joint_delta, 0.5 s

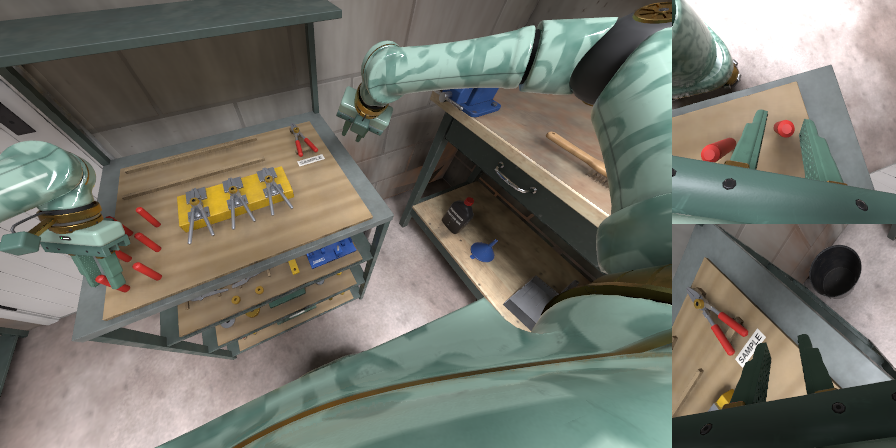R joints 111 46 -111 96 90 -66 113, 630 -255 125, 50 3 -87, -52 -79 -33, 29. L joints 93 46 -98 86 145 -136 -115, 456 334 63, -45 23 -86, 44 90 0, 34. Torso joints 280. Base. Camera 156 -26 483, 52 -20 -83, -36 -93 0

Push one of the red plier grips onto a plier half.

R500501500501500500500500 L521504493511520491512466 B500500500
